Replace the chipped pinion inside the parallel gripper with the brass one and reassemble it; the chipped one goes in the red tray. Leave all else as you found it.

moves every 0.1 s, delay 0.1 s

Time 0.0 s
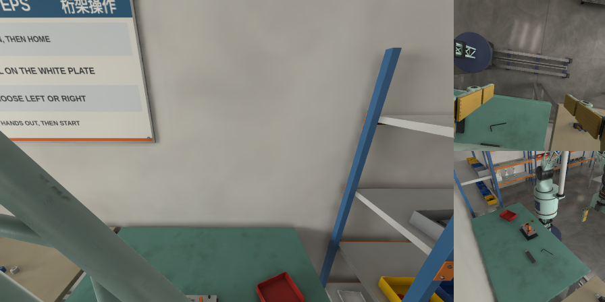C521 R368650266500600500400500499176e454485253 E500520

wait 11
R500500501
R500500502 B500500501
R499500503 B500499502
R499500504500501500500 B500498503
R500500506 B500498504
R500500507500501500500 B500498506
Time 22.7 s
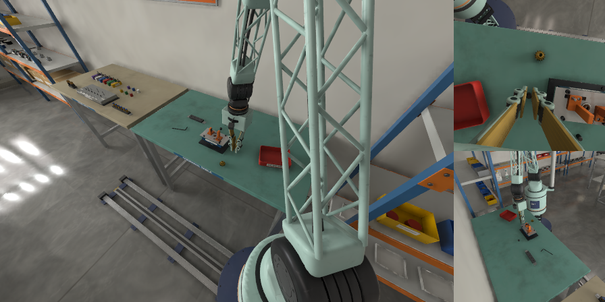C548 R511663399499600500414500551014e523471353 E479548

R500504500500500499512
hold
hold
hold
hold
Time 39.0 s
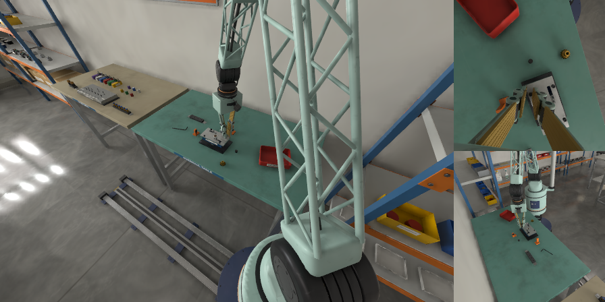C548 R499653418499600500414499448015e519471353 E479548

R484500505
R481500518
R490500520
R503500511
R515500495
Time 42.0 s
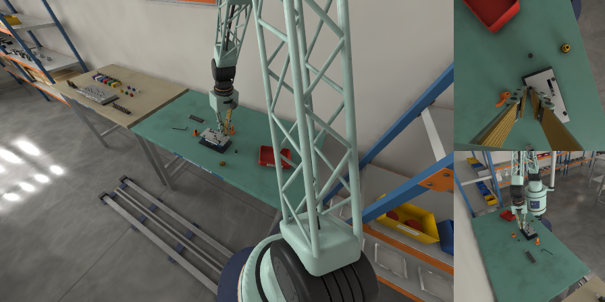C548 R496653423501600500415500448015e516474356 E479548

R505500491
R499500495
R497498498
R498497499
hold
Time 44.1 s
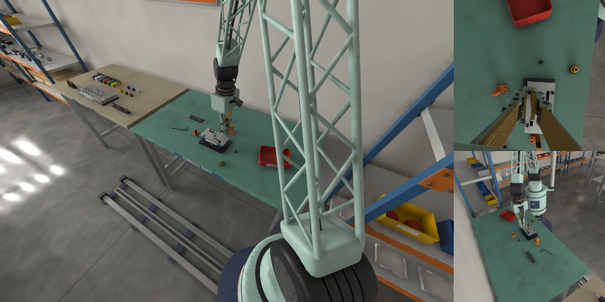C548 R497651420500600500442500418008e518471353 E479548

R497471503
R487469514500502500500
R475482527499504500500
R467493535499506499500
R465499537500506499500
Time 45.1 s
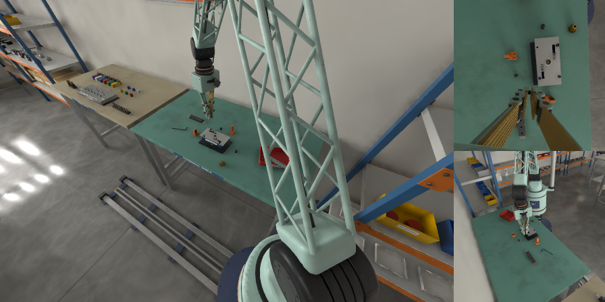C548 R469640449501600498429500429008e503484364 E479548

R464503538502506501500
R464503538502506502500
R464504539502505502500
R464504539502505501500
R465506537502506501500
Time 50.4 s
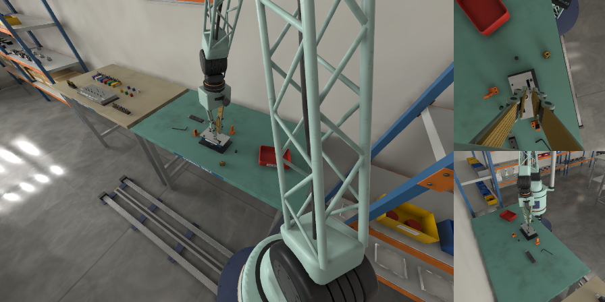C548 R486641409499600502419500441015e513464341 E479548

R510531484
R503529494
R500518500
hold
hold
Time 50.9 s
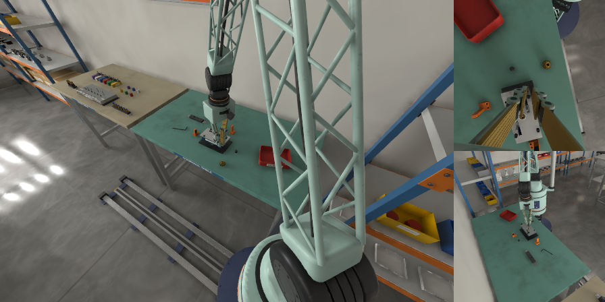C548 R490653403500600500419500441015e513468346 E479548

hold
R496500498
R492500497
R487500505
R483501514
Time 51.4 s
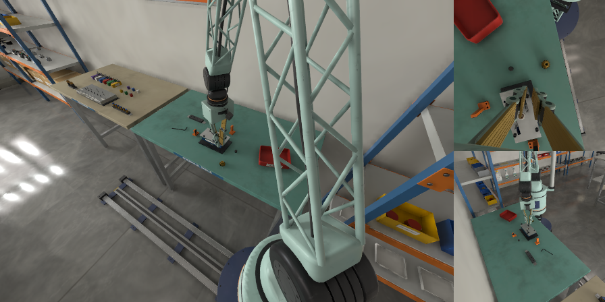C548 R488653403501600500419501441017e511468345 E479548

R492501517
R507501513
R518501499
R519500486
R509501483
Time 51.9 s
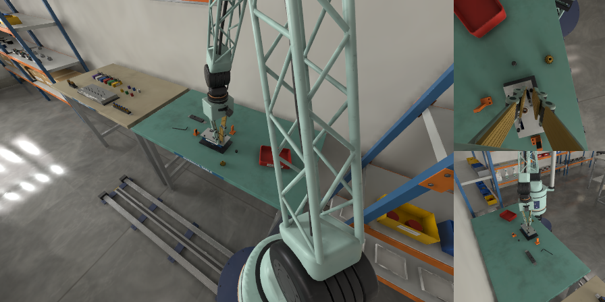C548 R490653407499600500419499441017e513469348 E479548

R497501488
R485501502
R481500513
R490501517
R503502510
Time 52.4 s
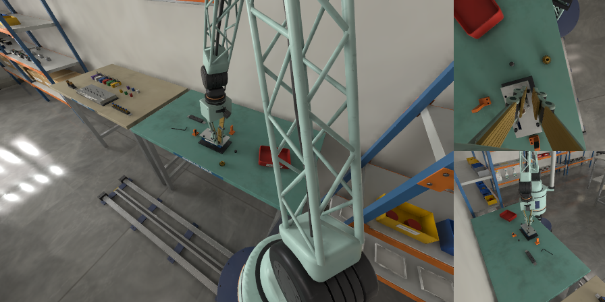C548 R486653406501600500419501441016e511469346 E479548

R515500497
R519500486
R510500483
R498500488
R485500502
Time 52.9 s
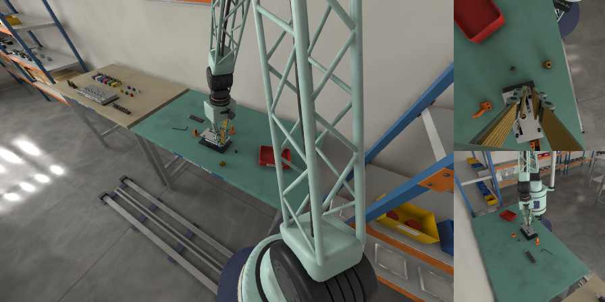C548 R491653403499600500419499441015e513468346 E479548

R481500514
R490501517
R503500511
R515500497
R519500485
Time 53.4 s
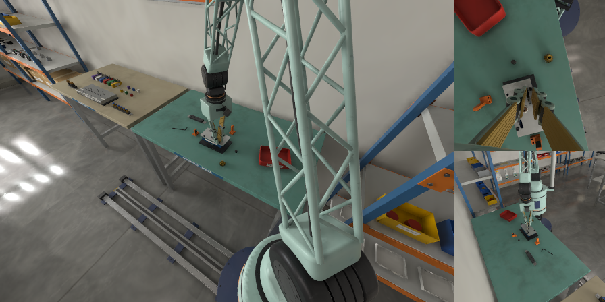C549 R489653407500600499419500441017e512469348 E479548

R510500483
R497500490
R484500503
R481500514
R490501517
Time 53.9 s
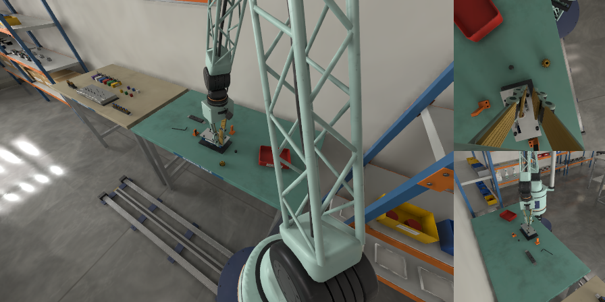C548 R487653405500600500419501441017e510469346 E479548

R503501510
R515500497
R519500486
R510500483
R497500489
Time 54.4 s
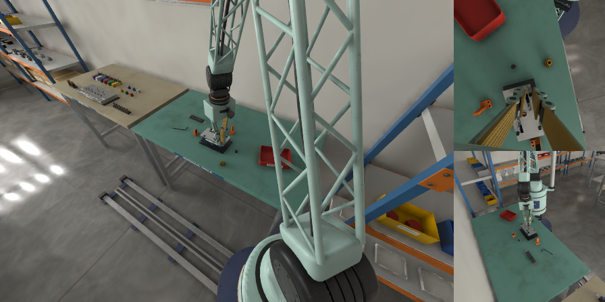C548 R491653404499600500419499441016e513468347 E479548

R485500503
R481500514
R490501517
R503500510
R515500497
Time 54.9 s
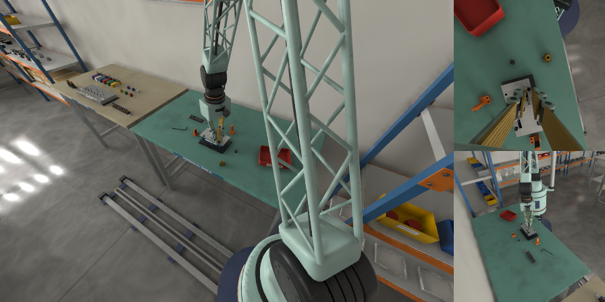C548 R487653407501600500419500441015e510470347 E479548

R519500485
R510500483
R496500490
R484500504
R481500514
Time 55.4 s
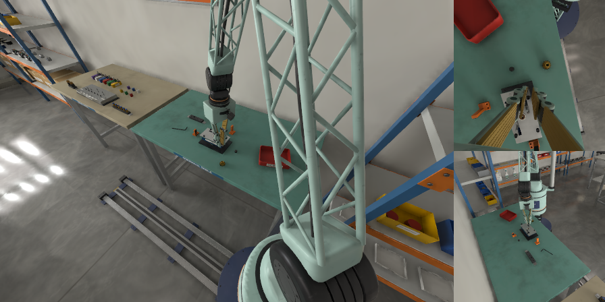C548 R489653404500600501419500441016e512468346 E479548

R491501516
R504501509
R516500496
R519500486
R509500484
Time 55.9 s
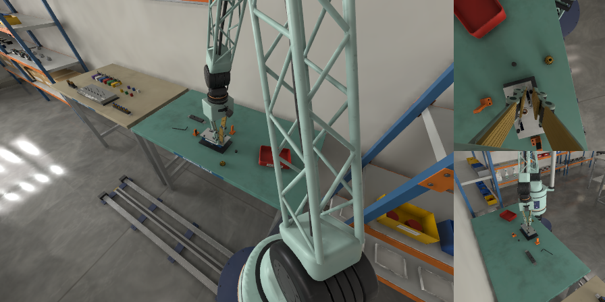C548 R491653405499600500419499441017e513468347 E479548

R496500490
R488500499
R488500507
R494501509
R501500505
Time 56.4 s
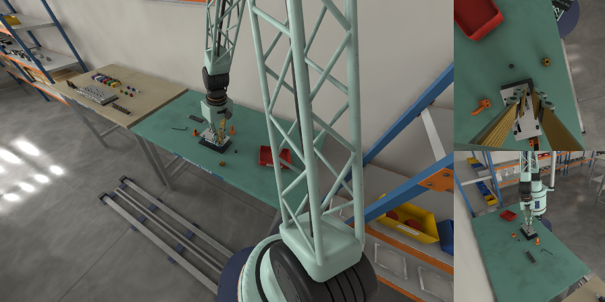C548 R488653405500600500419500441015e511469346 E479548

R503499503
R501498501
hold
hold
R500500500500500500493
hold
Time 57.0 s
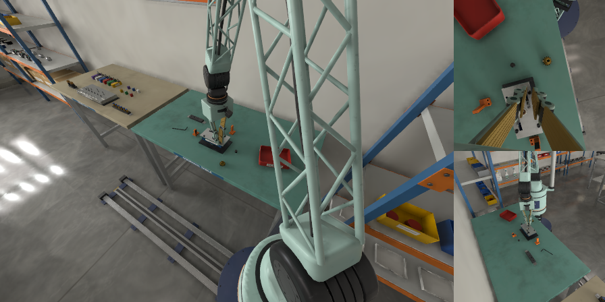C548 R489653405500600500419500441015e512468346 E479548

hold
hold
R500500500500497500500
R500500500500483500497
R500500500500468500500
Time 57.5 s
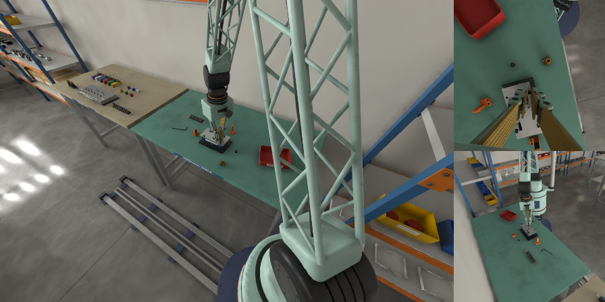C548 R489652405500600500420500440009e512468346 E479548

R500500500500466500500
R500500500500481500500
hold
hold
R500497500
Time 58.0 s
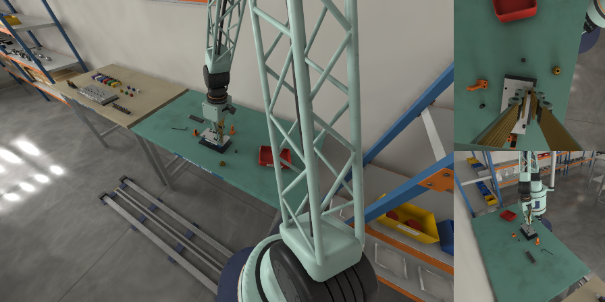C548 R489652405500600500450500413009e512468346 E479548

R500495500
R500496500
hold
hold
R500482501
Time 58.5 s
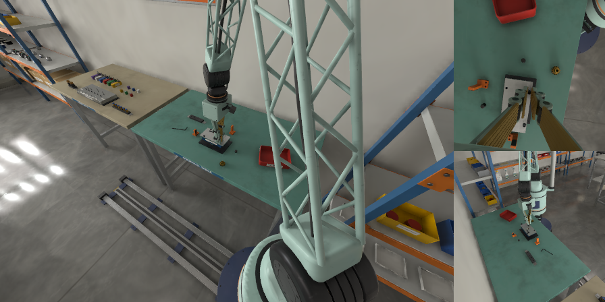C548 R489651405500600500450500414009e512468345 E479548

R498465504
R492459514500502500500
R485469529500506500500
R479486542499508499500
R475501549499509499500
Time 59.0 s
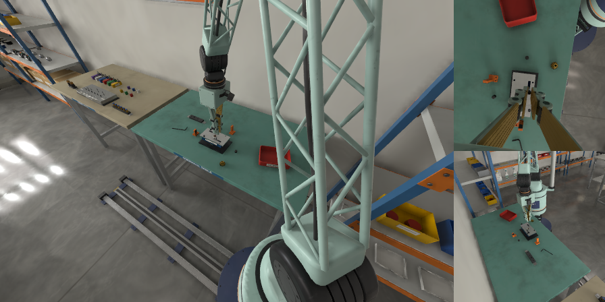C548 R485637412500600501446500416009e514463339 E479548

R473511552500510500500
R474510551501510501500
R475510551502510501500
R474512552502510501500
R473511551502509501500
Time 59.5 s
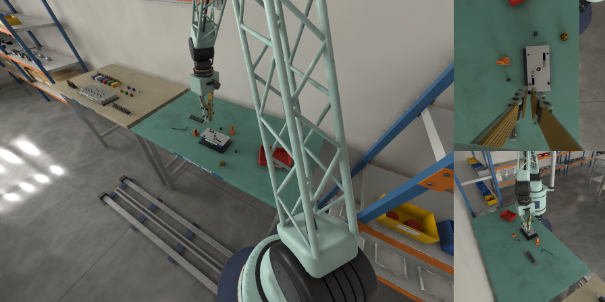C548 R471639438501600498432499427009e505477356 E479548

R474511551502509501500
R474515550502510501500
R476521547503510501500
R481534537503507501500
R488544524503504501500
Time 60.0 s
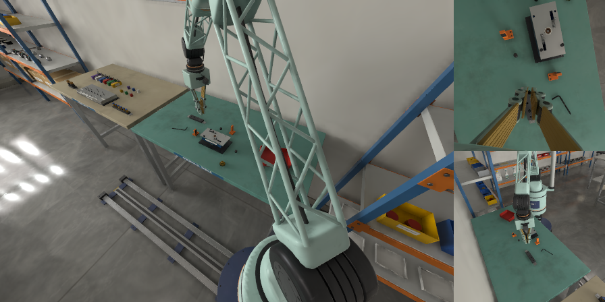C548 R457647466501600498420500441009e495502377 E479548

R494544511
R498533503
R500518500
hold
hold
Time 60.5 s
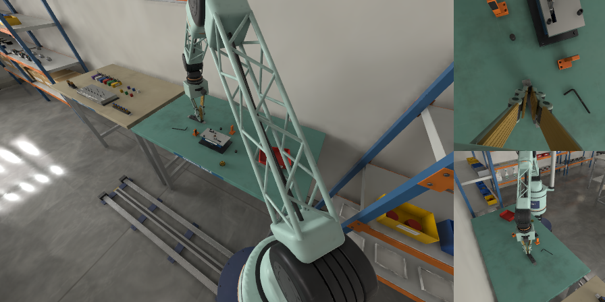C548 R454663470500600499418500442009e492510382 E479548

R500502500
R500502500500500500506
hold
hold
hold
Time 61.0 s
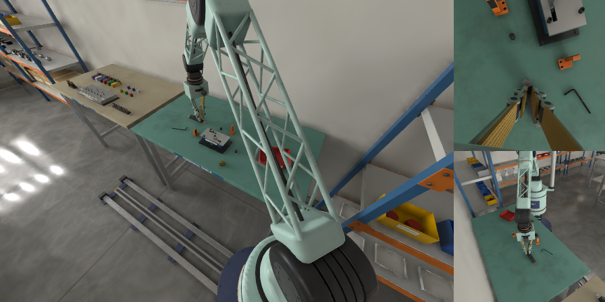C548 R454663470500600500418500442015e492510382 E479548

hold
hold
R501485498
R501471494
R504465479500501500500
R507473464
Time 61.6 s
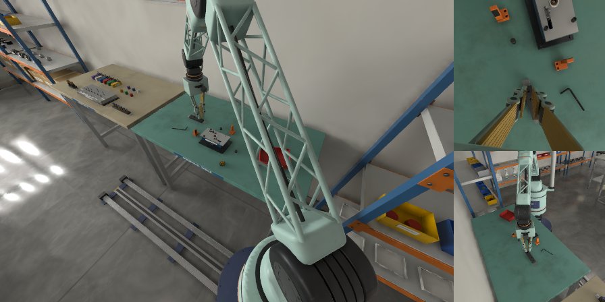C548 R455655468500600501418500443015e493506380 E479548

R509479454500502500500
R510482450499502500500
R510486449498502499500
R510486450498502499500
R510485450498502499500
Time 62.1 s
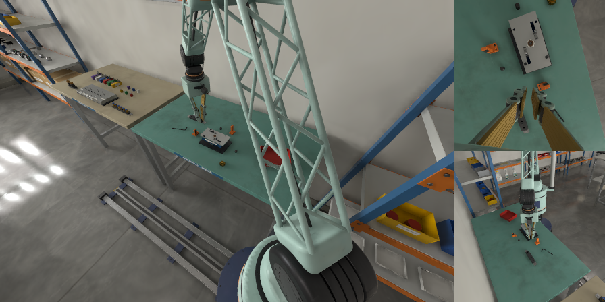C548 R460646443499600502416501446015e498485362 E479548

R510488451
R508502458497502499500
R506519468
R503529483
R501528494498500500500
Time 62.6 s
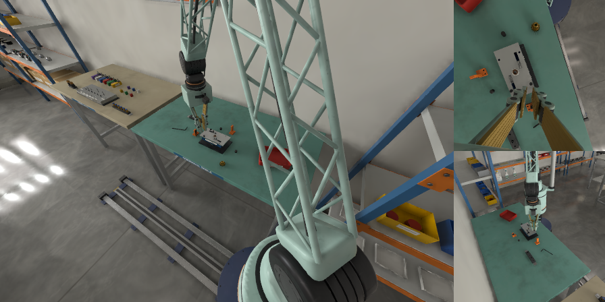C548 R465647422500600501415501448015e500474350 E479548

R500518500
hold
R500499500
hold
hold
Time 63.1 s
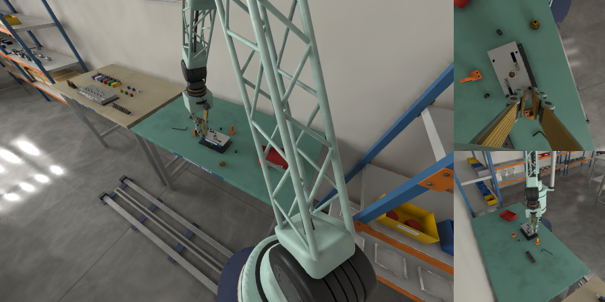C548 R465653421500600500415500448015e499478354 E479548

R504500502
R508500503
R513500494
R516501483
R508501480
